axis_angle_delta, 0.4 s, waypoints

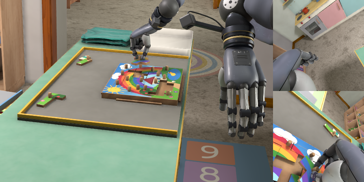R 358 -440 87, -6 -7 -100, 87 -50 -2, 1, tips 15 35 124, 16 59 126, 6 44 70, -10 41 63, -22 39 57. L 359 430 231, 0 0 -100, -17 -99 0, 96, tips 15 12 123, 21 -106 124, 4 -106 125, -13 -107 122, -28 -104 102. Base. Camera 707 1185 595, -19 -91 -37, -98 19 5

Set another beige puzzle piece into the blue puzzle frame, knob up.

right position: 1.0 2.6 0.0; rotation: -0.03 0.02 1.00 18.0; gripper: 0.0; thumb: 0.0 0.2 -0.1; index: 0.0 -0.2 -0.1; middle: 0.0 0.0 0.0; ring: 0.0 0.0 -0.1; little: 0.0 0.0 0.0
left position: 0.0 0.0 0.0
